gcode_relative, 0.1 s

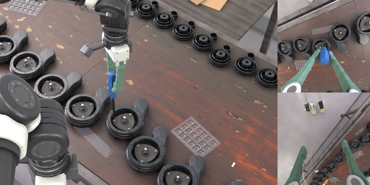R 424 85 405, 0 0 -100, 0 100 0, 124. L 573 572 190, -3 -14 -99, -29 95 -13, 23. Camera 503 -343 1241, 10 64 -77, 99 -12 3

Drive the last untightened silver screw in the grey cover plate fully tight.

T1 G91 G1 X0.0 Y0.1 Z0.0
T2 G91 G1 X1.0 Y-0.4 Z0.0 A-0.1 B-1.6 C-11.0 S0.0
